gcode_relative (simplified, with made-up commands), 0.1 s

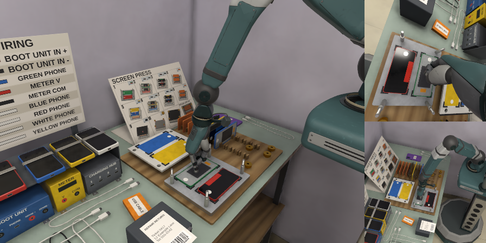R 376 256 88, -16 -53 -83, 30 78 -55, 0, tips 26 79 94, 21 102 125, 5 37 69. Base. Camera -70 735 563, 69 -56 -46, -63 -77 1

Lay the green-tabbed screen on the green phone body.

G91 G1 X17.3 Y-17.6 Z4.8 A2.4 B-2.0 C-8.2 S0.0
